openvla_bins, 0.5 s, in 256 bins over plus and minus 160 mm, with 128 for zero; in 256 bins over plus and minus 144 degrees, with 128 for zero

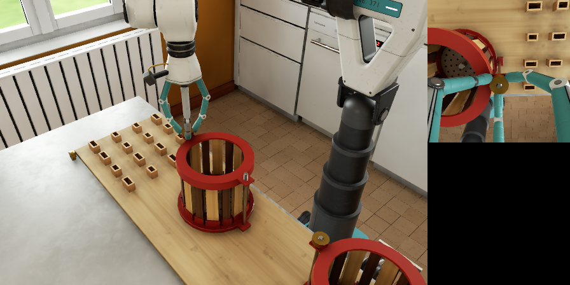R -63 -28 921, 2 79 62, -13 -61 78, 24, tips 0 -17 199, 17 8 199, -17 9 199. Base. Camera 1635, -2 -78 -62

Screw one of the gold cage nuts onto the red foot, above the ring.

128 128 128 129 170 162 14 128 128 128 128 129 128 128 128 128 128 128 128
